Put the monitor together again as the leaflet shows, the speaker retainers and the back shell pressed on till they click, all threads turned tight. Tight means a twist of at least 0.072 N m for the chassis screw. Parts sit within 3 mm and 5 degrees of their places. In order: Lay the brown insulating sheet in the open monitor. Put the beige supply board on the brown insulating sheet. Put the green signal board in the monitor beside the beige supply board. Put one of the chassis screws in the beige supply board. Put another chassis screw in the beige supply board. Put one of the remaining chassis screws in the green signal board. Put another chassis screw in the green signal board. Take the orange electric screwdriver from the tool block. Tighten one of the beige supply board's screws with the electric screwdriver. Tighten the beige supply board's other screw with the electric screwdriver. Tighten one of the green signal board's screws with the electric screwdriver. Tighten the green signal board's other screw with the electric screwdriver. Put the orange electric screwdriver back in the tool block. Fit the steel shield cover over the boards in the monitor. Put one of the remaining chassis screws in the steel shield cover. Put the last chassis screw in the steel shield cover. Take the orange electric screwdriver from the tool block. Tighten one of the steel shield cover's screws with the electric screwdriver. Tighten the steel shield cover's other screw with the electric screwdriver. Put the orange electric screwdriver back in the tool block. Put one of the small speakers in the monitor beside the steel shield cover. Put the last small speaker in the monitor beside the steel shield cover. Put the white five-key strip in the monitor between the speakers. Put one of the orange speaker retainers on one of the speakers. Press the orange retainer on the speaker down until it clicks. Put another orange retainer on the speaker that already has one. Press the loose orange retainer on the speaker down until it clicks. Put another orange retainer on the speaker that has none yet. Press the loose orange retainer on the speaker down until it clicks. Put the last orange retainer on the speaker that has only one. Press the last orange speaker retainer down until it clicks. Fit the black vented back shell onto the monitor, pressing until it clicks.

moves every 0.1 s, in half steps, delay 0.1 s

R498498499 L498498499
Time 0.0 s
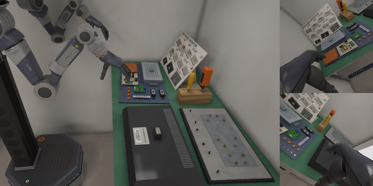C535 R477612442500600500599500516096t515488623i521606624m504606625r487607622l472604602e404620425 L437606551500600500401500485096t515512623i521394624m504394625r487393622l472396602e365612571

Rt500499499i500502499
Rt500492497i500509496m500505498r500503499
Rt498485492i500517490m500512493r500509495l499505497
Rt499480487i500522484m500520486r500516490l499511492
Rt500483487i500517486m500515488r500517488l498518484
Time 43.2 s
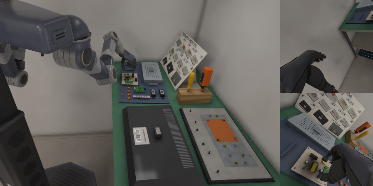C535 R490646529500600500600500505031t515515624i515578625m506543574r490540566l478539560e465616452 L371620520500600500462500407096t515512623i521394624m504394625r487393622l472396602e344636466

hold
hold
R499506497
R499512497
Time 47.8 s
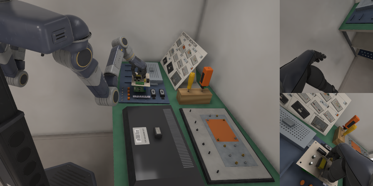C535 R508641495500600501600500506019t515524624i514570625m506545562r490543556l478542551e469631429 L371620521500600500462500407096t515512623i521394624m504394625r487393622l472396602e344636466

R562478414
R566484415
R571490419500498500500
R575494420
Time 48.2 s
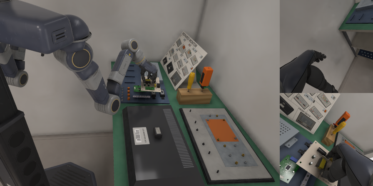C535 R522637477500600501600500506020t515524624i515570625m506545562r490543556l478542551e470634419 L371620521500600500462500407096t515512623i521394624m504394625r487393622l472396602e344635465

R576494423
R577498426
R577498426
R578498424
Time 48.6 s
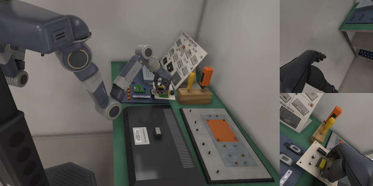C535 R539637460500600501600500507020t515524624i515570625m506545562r490543556l478542551e472635414 L371620521500600500462500407096t515512623i521394624m504394625r487393622l472396602e344635465

R579500426
R582502429e531490484
R583508434e536488483
R585514439
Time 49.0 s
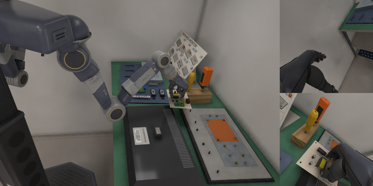C535 R557637445499600501600500507020t515524624i515570625m506545562r490543556l478542551e477633410 L371620521500600500462500407096t515512623i521394624m504394625r487393622l472396602e344635465

R588520444499498497500
R590524449
R591530454t501522493i504478493
R591532458
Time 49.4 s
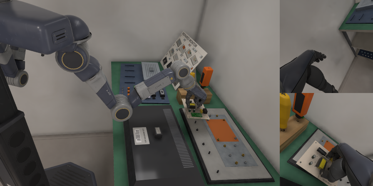C535 R577643433500600500600500508020t515524624i515570625m506545562r490543556l478542551e486629408 L371620521500600500462500407096t515512623i521394624m504394625r487393622l472396602e344636466

R591534460
R590534462
R585532462
R578528466
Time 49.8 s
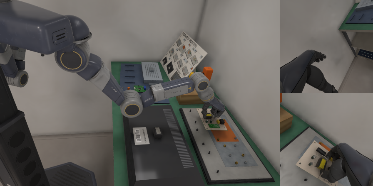C535 R597651424499600500600501508020t515524624i516570625m506545562r490543556l478542551e496621406 L372620521500600500462500407096t515512623i521394624m504394625r487393622l472396602e344636466

R558520474
R538512484
R517504493
hold
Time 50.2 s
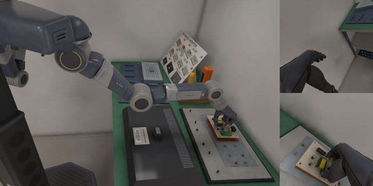C535 R609656419500600500600500508020t514524624i516570625m506545562r490543556l478542551e506612405 L372620521500600500462500407096t515512623i521394624m504394625r487393622l472396602e344636466

hold
hold
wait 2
R496496501
hold
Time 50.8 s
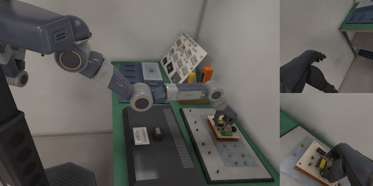C535 R609656419500600500600500508020t514524624i516570625m506545562r490543556l478542551e506611405 L372620521500600500462500407096t515512623i521394624m504394625r487393622l472396602e344636466

R496496501
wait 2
R498496499
Rt503522494
R496498499499498497500
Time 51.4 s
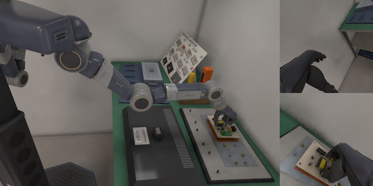C535 R609656419500600500600500508020t514524624i516570625m506545562r490543556l478542551e506612405 L372620521500600500462500407096t515512623i521394624m504394625r487393622l472396602e344636466

R496502499
R497504497499500497500
R497502497499500497500
R495502496498498495500
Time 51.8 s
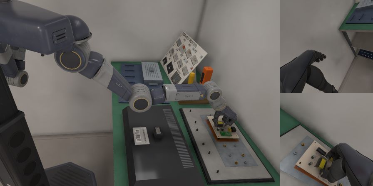C535 R609657419502600499600498509020t515523624i516570625m506545562r490543556l478542551e505612405 L372620521500600500462500407096t515512623i521394624m504394625r487393622l472396602e344636466

R496504499
R496506499
R496506499
R496508499
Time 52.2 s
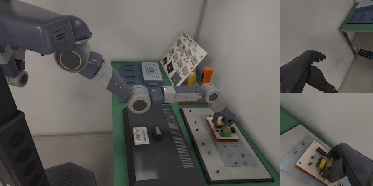C535 R609658419504600498599496510020t515523624i516570625m506545562r490543556l478542551e504614405 L371620521500600500462500407096t515512623i521394624m504394625r487393622l472396602e344636466

R496508499
hold
R498498499500500500500
hold
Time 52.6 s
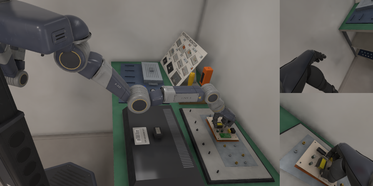C535 R609659419504600498599496510020t515524624i516570625m506545562r490543556l478542551e504614405 L371620521500600500462500407096t515512623i521394624m504394625r487393622l472396602e344636466

hold
R496498499
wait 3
R496496499
R496492499
R496490499498500499500
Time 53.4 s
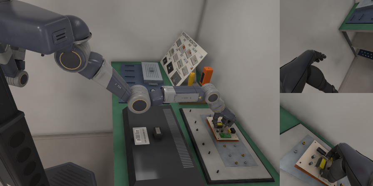C535 R609659419504600498599496510020t515524624i516570625m506545562r490543556l478542551e504614405 L372620521500600500462500407096t515512623i521394624m504394625r487393622l472396602e344636466

R498490499496500499500
R498494499496498499500
R498494499497498497500
R496496499
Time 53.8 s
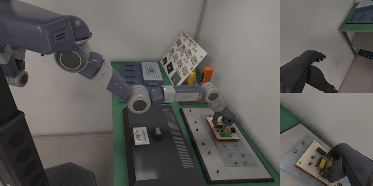C535 R608658419504600496599497510020t515524624i516570625m506545562r490543556l478542551e504614405 L371620521500600500462500407096t515512623i521394624m504394625r487393622l472396602e344636466

R496498501498500499500
R498500499498500499500
R498502499
R496506499
